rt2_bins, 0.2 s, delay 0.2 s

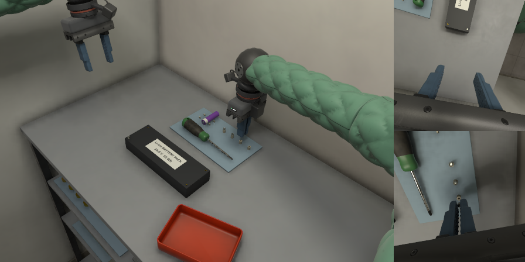R 946 -283 53, 0 0 -100, 80 -59 0, 6. L 945 107 229, -11 -16 -98, -81 59 -1, 52. Base. Camera 208 -236 698, 74 8 -67, 14 -99 4

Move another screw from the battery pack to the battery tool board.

0 127 128 126 128 128 128 254 128 128 128 128 128 128 134 128 128 128
